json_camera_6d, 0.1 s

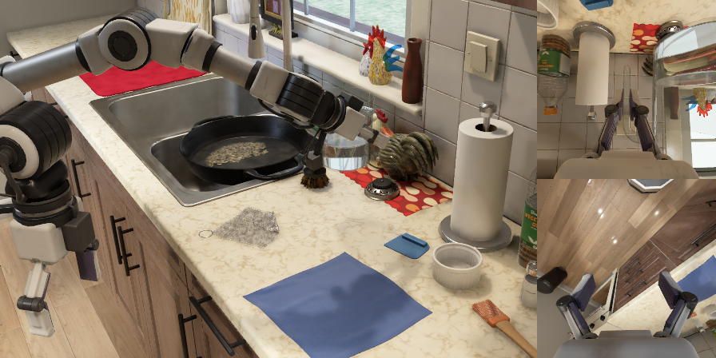R -241 152 806, 5 88 46, 28 -46 84, 96. L 211 -78 1288, 72 29 63, -51 -39 77, 9. Camera 759, -5 -88 -46
{"right": {"position": [-0.241, 0.152, 0.806], "rotation": [-0.959, -0.084, 0.269, 0.277, -0.458, 0.844], "gripper": 0.096}, "left": {"position": [0.211, -0.078, 1.288], "rotation": [-0.471, 0.872, 0.137, -0.506, -0.394, 0.767], "gripper": 0.009}}

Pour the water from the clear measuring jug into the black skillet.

{"right": {"position": [-0.242, 0.152, 0.806], "rotation": [-0.959, -0.083, 0.270, 0.277, -0.459, 0.844], "gripper": 0.096}, "left": {"position": [0.209, -0.080, 1.286], "rotation": [-0.476, 0.867, 0.147, -0.507, -0.407, 0.760], "gripper": 0.000}}
